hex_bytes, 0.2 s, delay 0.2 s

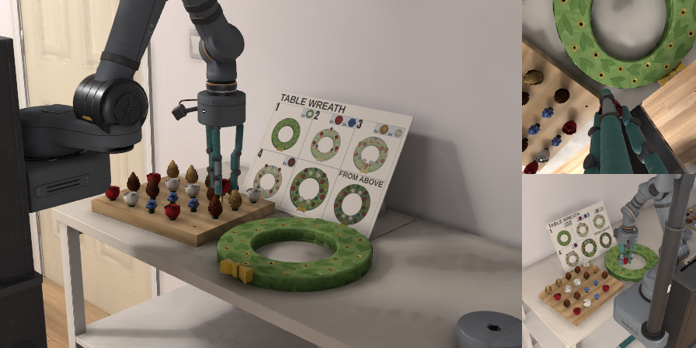R -81 500 1518, -1 100 1, 71 1 -70, 35. Camera 649, 0 30 95, 100 -1 0

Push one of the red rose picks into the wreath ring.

837A57803800800800C41
